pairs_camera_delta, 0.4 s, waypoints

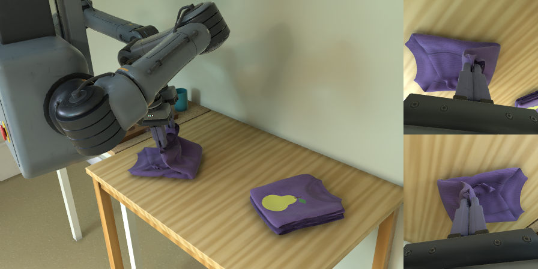R -123 23 1356, 18 84 51, -97 6 25, 5. L -104 -33 1460, 26 88 39, 95 -15 -29, 4. Base. Camera 777, -5 -88 -47

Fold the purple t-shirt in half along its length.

R: position x=-26 y=+26 z=+20 rotation rx=-0.2 ry=-1.1 rz=+1.7 grip=+1 | L: position x=-25 y=+26 z=+21 rotation rx=+0.2 ry=-0.8 rz=+1.6 grip=-1 | base forward=+0 left=+0 turn_left=+0.0
